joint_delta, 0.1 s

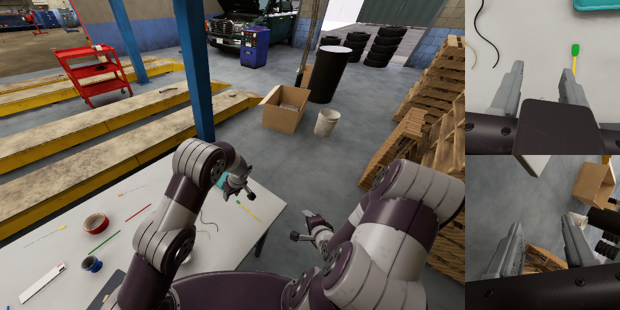R joints 43 3 50 136 -32 -57 67, 335 -311 155, 75 -10 -66, 66 21 72, 45. L joints -32 48 -8 102 -20 38 79, 464 -8 142, 13 17 -98, 53 -85 -8, 45. Torso joints 786. Base. Camera 25 -5 807, 73 -2 -69, -3 -100 0

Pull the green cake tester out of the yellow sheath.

R459516484492491538615500 L483542503462482489565500 B500500500
